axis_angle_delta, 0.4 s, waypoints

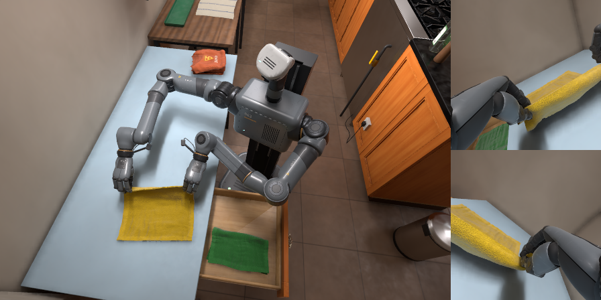R 612 -374 899, 31 14 -94, 86 37 34, 0, tips 18 48 119, 25 59 124, 6 60 124, -13 55 121. L 491 -160 900, 39 -9 -92, -86 -38 -33, 0, tips 15 -39 125, 24 -53 126, 6 -52 125, -13 -47 121. Base. Camera 777 167 1841, -48 -25 -84, -50 87 2

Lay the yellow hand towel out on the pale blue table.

right position: -4.3 -2.6 -4.0; rotation: -0.85 0.52 -0.09 0.1; thumb: 0.2 1.4 -0.6; index: -0.1 -1.4 -0.6; middle: 0.0 -0.5 -0.2; ring: 0.0 0.0 0.0
left position: -4.3 -2.5 -3.9; rotation: 0.93 0.37 -0.05 1.7; gripper: 0.0; thumb: 0.5 -3.2 -1.4; index: -0.2 1.9 -0.9; middle: 0.0 1.1 -0.6; ring: 0.0 0.0 0.0
